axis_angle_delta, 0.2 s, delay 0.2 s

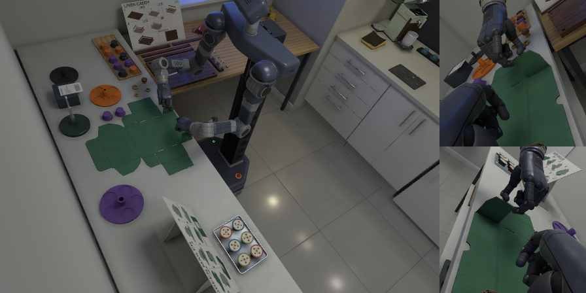R 400 -92 71, 6 24 -97, 24 94 25, 21, tips 17 23 105, 16 75 107, 6 43 74, -10 40 66, -21 39 59. L 401 87 71, 6 -24 -97, -25 94 -25, 22, tips 17 -23 105, 16 -76 108, 6 -44 75, -10 -41 66, -21 -39 60. Base. Camera 964 965 1334, -43 -44 -79, -84 52 16

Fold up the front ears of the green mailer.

right position: 0.1 2.7 -2.0; rotation: 0.97 -0.25 0.00 16.0; gripper: 2.8; thumb: 0.0 -0.6 0.2; index: 0.0 0.0 0.0; middle: 0.0 0.0 0.0; ring: 0.0 0.0 0.0; little: 0.0 0.0 0.0
left position: 0.0 -2.6 -2.1; rotation: -0.97 -0.25 0.02 16.0; gripper: 2.9; thumb: 0.0 0.6 0.2; index: 0.0 0.0 0.0; middle: 0.0 0.0 0.0; ring: 0.0 0.0 0.0; little: 0.0 0.0 0.0
base: 0.0 0.0 0.0
